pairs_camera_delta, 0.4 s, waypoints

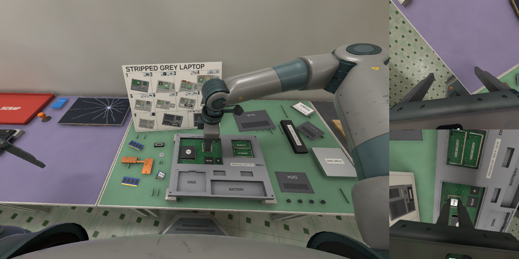R 52 69 593, -3 64 77, -4 77 -64, 21. L -544 160 425, 0 62 78, 52 -67 53, 128. Base. Camera 558, 0 -62 -78

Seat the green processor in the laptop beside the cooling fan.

R: position x=+0 y=-1 z=-1 grip=+15 | L: position x=+0 y=+0 z=+0 | base forward=+0 left=+0 turn_left=+0.0
